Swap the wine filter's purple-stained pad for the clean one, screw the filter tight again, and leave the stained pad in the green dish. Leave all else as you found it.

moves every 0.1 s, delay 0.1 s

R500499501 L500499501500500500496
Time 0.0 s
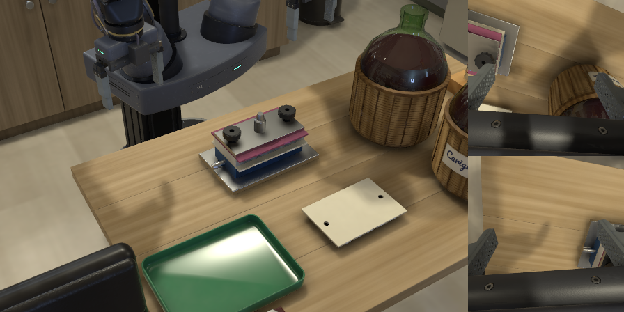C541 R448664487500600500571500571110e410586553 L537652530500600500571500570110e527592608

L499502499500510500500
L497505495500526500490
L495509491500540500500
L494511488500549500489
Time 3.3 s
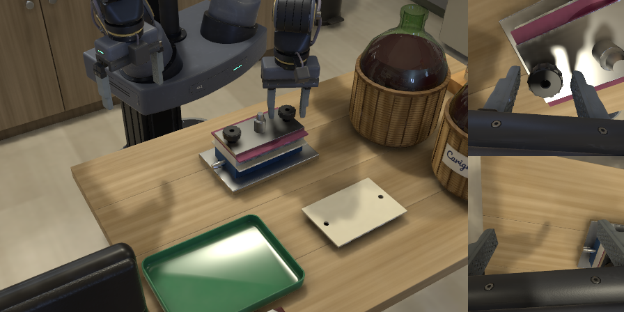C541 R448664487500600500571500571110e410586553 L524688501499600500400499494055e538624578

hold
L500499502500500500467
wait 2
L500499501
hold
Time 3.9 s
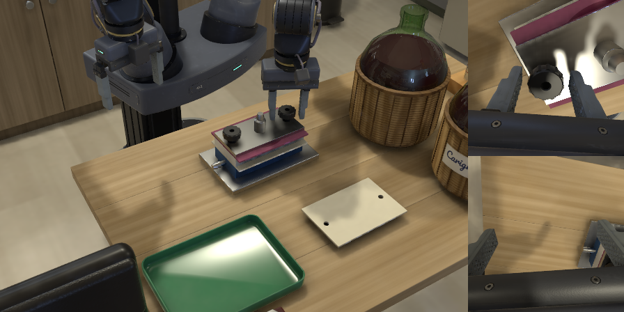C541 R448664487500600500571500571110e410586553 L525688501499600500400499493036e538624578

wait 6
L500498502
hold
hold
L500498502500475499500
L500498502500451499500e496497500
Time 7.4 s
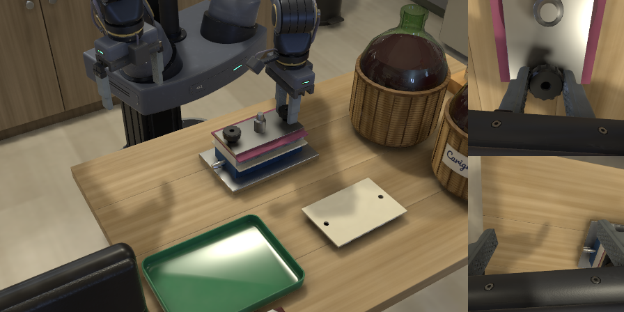C541 R448664487500600500571500571110e410586553 L524688501499600500435500576035e513613577

L500498502501439500500
L500498502500444500510
L500498502500466500509
L500498502500487500500
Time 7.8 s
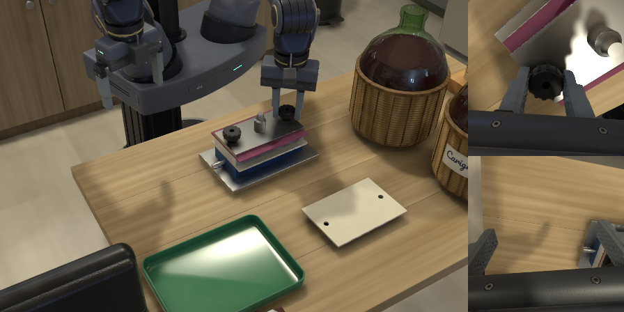C541 R448664487500600500571500571110e410586553 L525688501500600499400500503035e509613577

hold
hold
hold
L500500501500504500500
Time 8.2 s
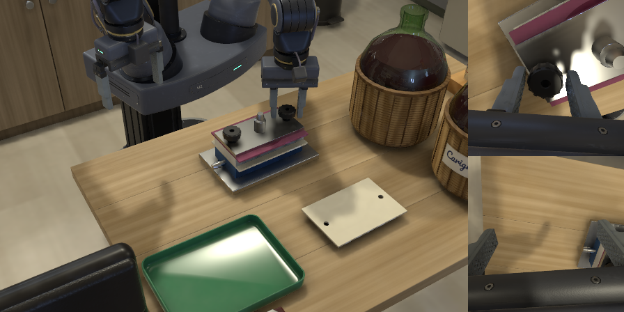C541 R448664487500600500571500571110e410586553 L524687501500600499400500498044e508613577

L500500501500524500500
L500499501500545500500
L500499501500555500500
L500499501500556500500
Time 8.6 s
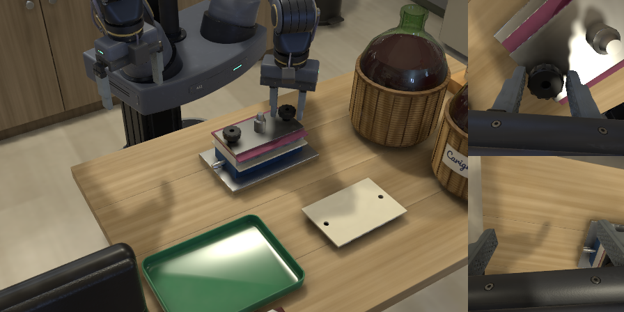C541 R448664487500600500571500571110e410586553 L524687501500600500409500541044e512613577

L500499502500556500500
L500499502500555500500
L501499502500556500500
L500499501500557500500
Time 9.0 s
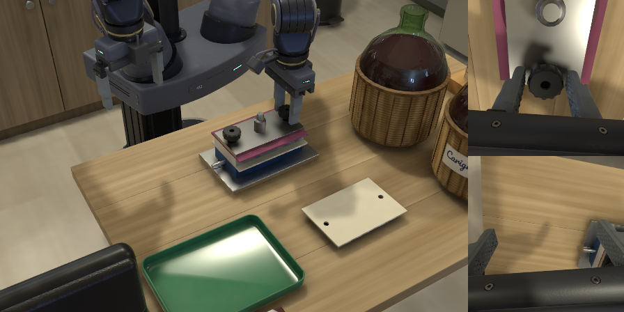C541 R448664487500600500571500571110e410586553 L524687501500600500468500595044e516613578

L500499501500557500500
L500500501500557501500
L500500502500556501500
L500499501500556500500
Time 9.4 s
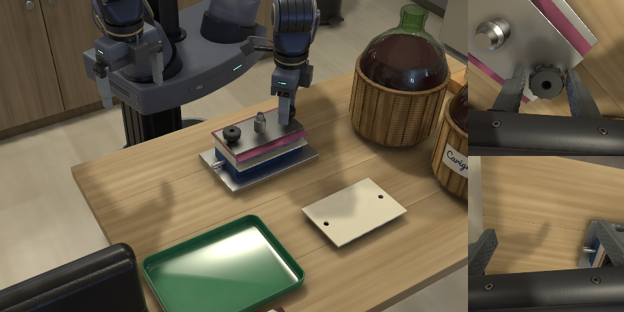C541 R448664487500600500571500571110e410586553 L525687501500600501550500587044e521614578

L500499501500557500500
L500499501500556500500
L500499502499556500500
L500499502499556500500
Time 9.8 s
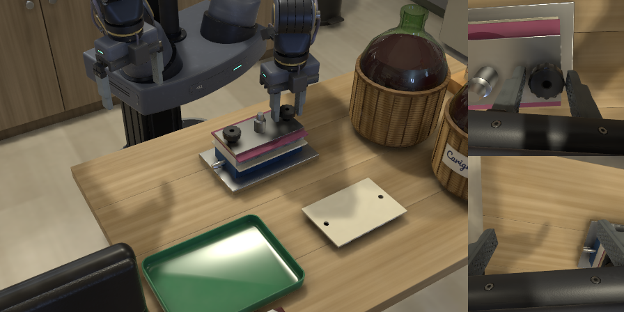C541 R448664487500600500571500571110e410586553 L525687501500600501595500530044e524615578

L500500501500557500500
L500500501500555500500
L500499501500556500500
L500499501500556500500
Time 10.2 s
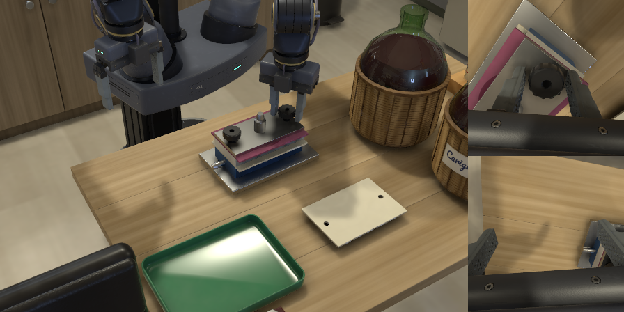C541 R448664487500600500571500571110e410586553 L525688501500600500581500441044e529617579

L500499501500556500500e511508499
L501499501500557500500
L500499501500556500500
L499499501500556500500
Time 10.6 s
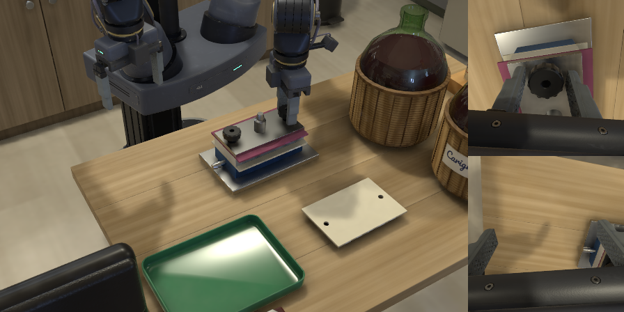C541 R448664487500600500571500571110e410586553 L525687501500600500510500401044e533620578

L500500502499556500500
L500500502499556501500
L500499501500556500500
L500499501500557500500
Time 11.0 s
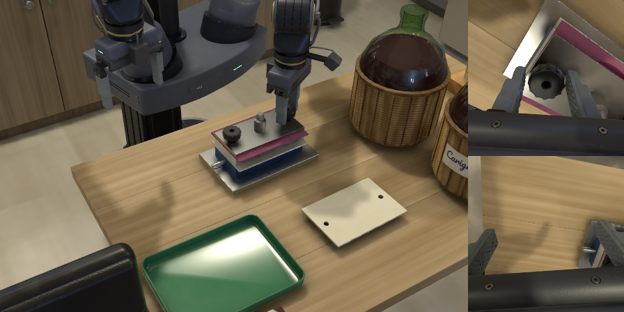C541 R448664487500600500571500571110e410586553 L524687501500600500433500426044e536622579

L500499501500556500500
L500499501500553500478
L500499501500533500500
hold
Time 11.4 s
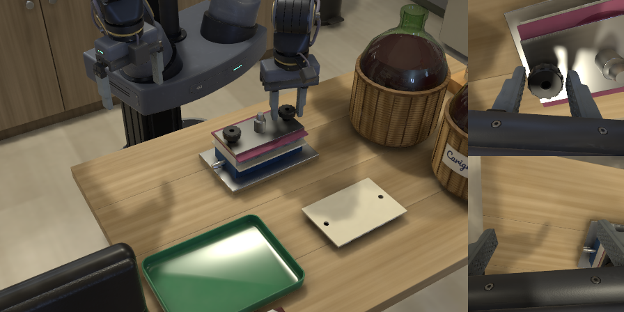C541 R448664487500600500571500571110e410586553 L524687501500600500400500494044e538624578

hold
hold
hold
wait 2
L500499501500477500500
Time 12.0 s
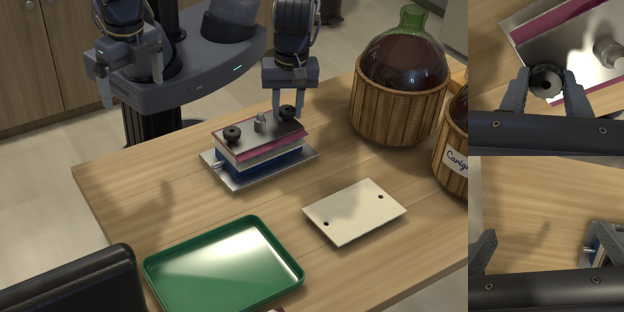C541 R448664487500600500571500571110e410586553 L525687501500600500400500498035e538624578

L500499501500454500500
L500499501500445500500
L500499501500444500500e496496500
L500499501500443500500
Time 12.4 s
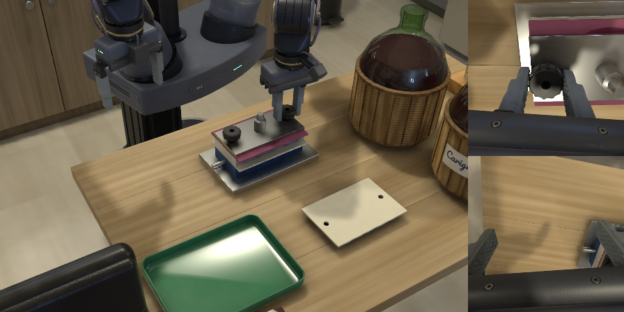C541 R448664487500600500571500571110e410586553 L525687501500600500415500448035e536622578

L500499501500443500500
L500499501500443500500
L500499501500443499500
L500499501500444499500
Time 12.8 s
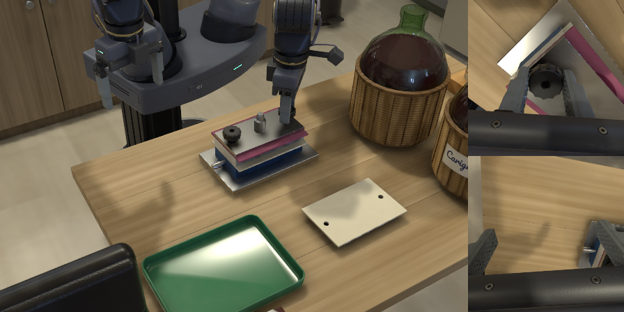C541 R448664487500600500571500571110e410586553 L525687501500600500493500400035e533619579

L499499501500444500500
L499499501500444500500
L500499501500444500500
L500499501500444500500
